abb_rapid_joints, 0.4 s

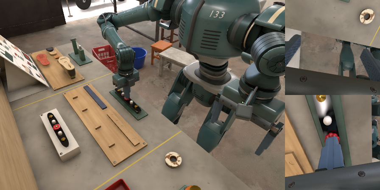R joints 62 51 -86 127 -115 87 -14, 326 -175 51, 0 -1 -100, -100 1 0, 0. L joints 97 79 -80 128 -79 102 -129, 329 314 253, 0 0 -100, 0 -100 0, 110. Torso joints 407. Base. Camera 692 412 617, -47 -61 -64, -79 61 0
T_ROB_R: MoveAbsJ [62.4,51.2,-86.1,127.1,-114.5,86.9,-13.6], vmax, fine, tool0;
T_ROB_R: g_MoveTo 0.0;
T_ROB_L: MoveAbsJ [96.8,78.6,-80.3,128.2,-78.6,101.9,-129.1], vmax, fine, tool0;
T_ROB_L: g_MoveTo 110.0;
Set_torso [407.4];
Set_base [0.0,0.0,0.0];

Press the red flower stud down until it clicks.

T_ROB_R: MoveAbsJ [60.8,51.2,-87.2,125.5,-116.5,85.1,-14.5], vmax, fine, tool0;
T_ROB_L: MoveAbsJ [96.7,78.2,-80.4,127.9,-78.7,102.0,-129.0], vmax, fine, tool0;
Set_base [-0.3,0.1,0.0];
